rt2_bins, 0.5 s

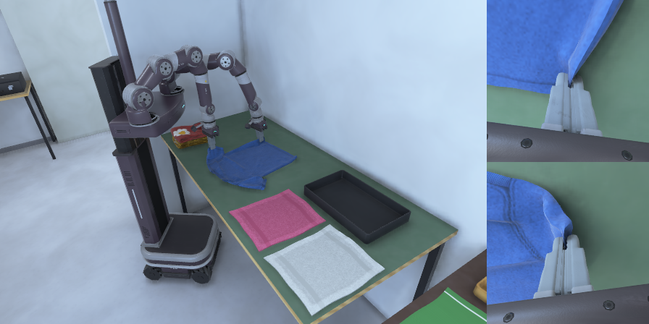R 277 66 843, -1 -1 -100, -72 69 0, 3. L 527 220 809, 8 8 -99, -72 69 -1, 3. Base. Camera 705 -1367 1629, -15 84 -52, 99 14 -7

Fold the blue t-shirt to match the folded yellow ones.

0 151 106 154 128 128 128 254 136 121 137 128 128 128 254 128 128 128
